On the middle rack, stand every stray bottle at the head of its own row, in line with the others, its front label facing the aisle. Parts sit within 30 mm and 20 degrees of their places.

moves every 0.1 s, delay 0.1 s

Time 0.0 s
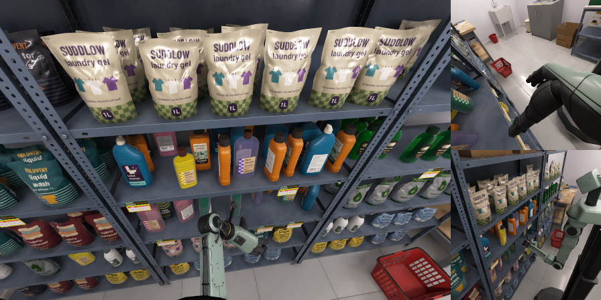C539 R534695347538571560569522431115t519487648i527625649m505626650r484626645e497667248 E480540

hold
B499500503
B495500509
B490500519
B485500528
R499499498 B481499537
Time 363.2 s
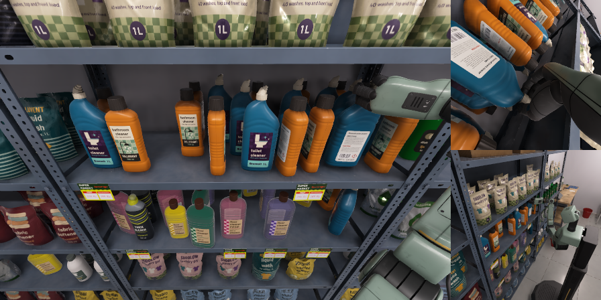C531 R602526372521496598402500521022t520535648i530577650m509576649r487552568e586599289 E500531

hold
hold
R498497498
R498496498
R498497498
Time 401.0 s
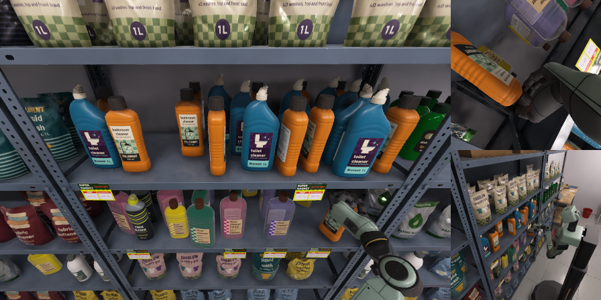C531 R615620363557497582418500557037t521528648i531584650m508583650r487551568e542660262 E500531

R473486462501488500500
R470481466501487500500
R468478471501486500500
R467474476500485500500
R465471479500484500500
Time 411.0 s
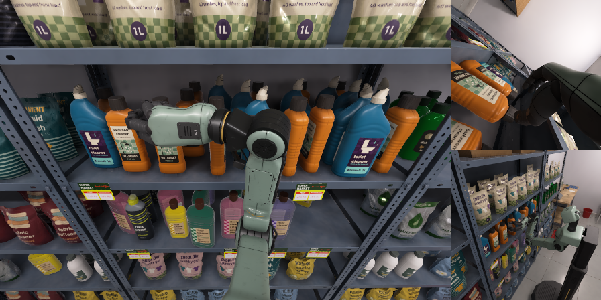C531 R464534350445496583417500445063t520515648i531597650m509597650r487549580e523617327 E500531

hold
hold
R500501499500501500500t500504500i500496500m500496500
R500503498t500503500i500499500m500498499
R501504498500501500500t500513499i499494500m499494499r500500498
R501504499500502500500t500502500i500498500m500498500r500499500
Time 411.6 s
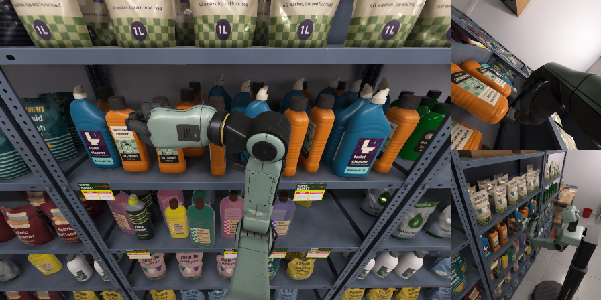C531 R464535349446496584416500446057t520518648i531595650m508594650r487549580e523617327 E500531

Rt500505500i500496500m500496500r500500499
Rt500496501i501500500m500500501r500500501
hold
Rt500497500m500501500
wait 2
R500500502 B498500500
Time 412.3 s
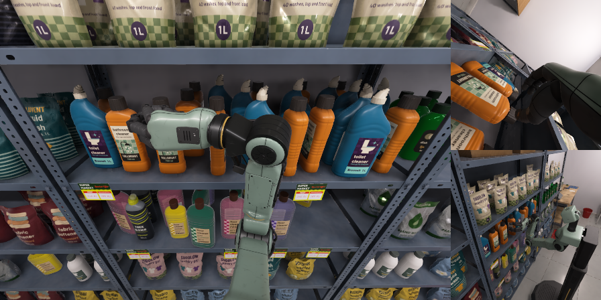C531 R464536349447496585415500447053t520520649i531592650m508592650r487548579e523618326 E500531

R500500503 B497500500
R500500504 B495500500
R500500505 B494500500
R500500507 B493500500
R500499508 B492500500
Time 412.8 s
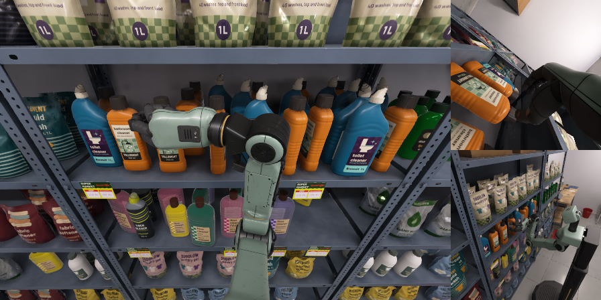C531 R464536351447496585415500447053t520520649i531592650m508592650r487548579e523619326 E500531

R500500509 B490500500
R500500510 B489500500
R500500511 B489500500
R500500512 B488500500
R500500514 B487500500
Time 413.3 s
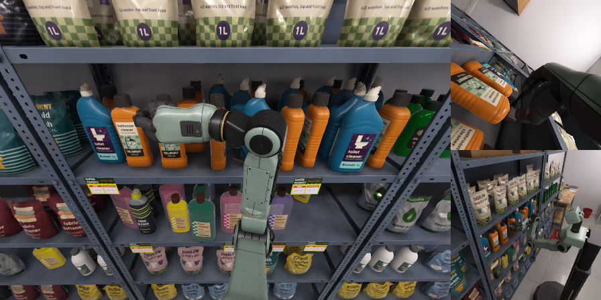C531 R464536357447496585415500447053t520520649i531592650m508592650r487548579e521619327 E500531

R500499513 B486500500
R500499513 B485500500
R500500515 B485500500
R500500515 B484500500
R500500516 B484500500
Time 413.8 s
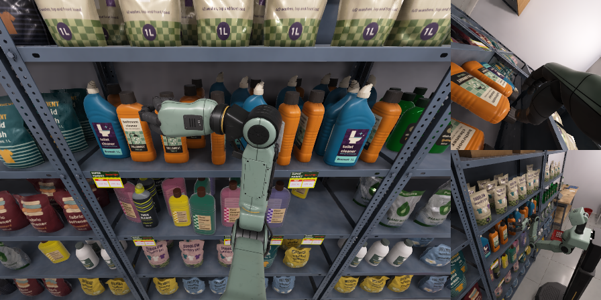C531 R464536365447496585415500447053t520520649i531592650m508592650r487548579e520619327 E500531

R500500516 B484500500
R500500516 B484500500
R500500516 B483500500
R500500516 B484500500
R500500515 B484500500
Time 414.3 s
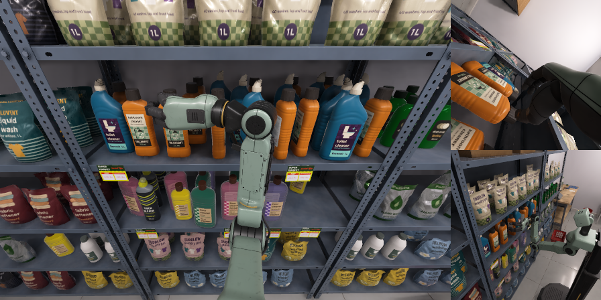C531 R464536374447496585415500447053t520520649i531592650m508592650r487548579e518618328 E500531

R500500515 B484500501
R500500515 B484500501
R500499514 B485500500
R500499514 B486500500
R500500513 B487500500
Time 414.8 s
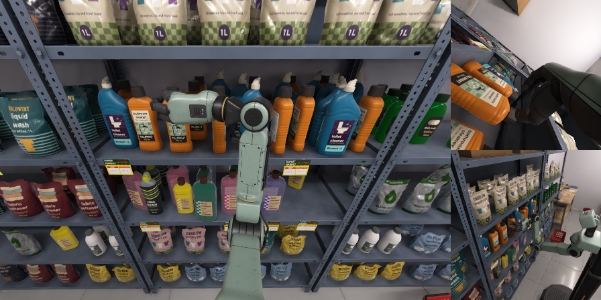C531 R464536383447496585415500447053t520520649i531592650m508592650r487548579e517616329 E500531

R500501513 B488500500
R500500512 B488500500
R500500510 B489500500
R500500509 B490500500
R500500508 B491500500
